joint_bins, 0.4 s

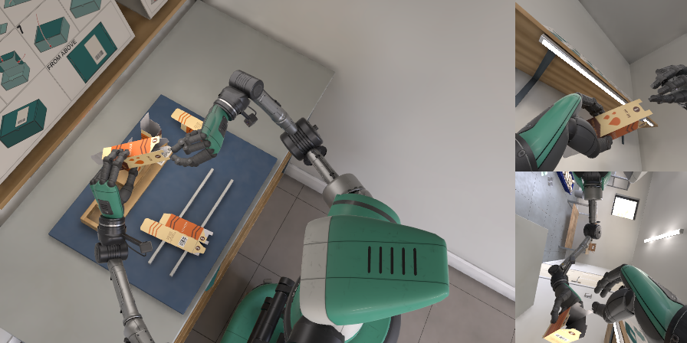R joints 81 38 -23 96 112 -75 -87, 520 -89 1282, 69 60 -41, -58 79 18, 14, tips 15 32 124, 24 61 125, 6 61 125, -9 40 66, -21 39 60. L joints 113 25 -120 75 -90 -59 -123, 627 -51 1212, 11 -99 9, -44 -13 -89, 37, tips 16 -22 124, 23 -74 125, 6 -74 125, -10 -43 56, -22 -42 51. Torso joints 222. Base. Camera 274 420 2336, 6 -47 -88, -90 -41 16

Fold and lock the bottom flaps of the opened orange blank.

128 131 124 138 118 135 139 38 128 128 128 128 128 128 128 128 128 128 128 128 128 128 128 128 128 128 128 128 128 128 59 127 127 128 128 128 128 128 128 128 128 128 128 128 128 128 128 128 128 128
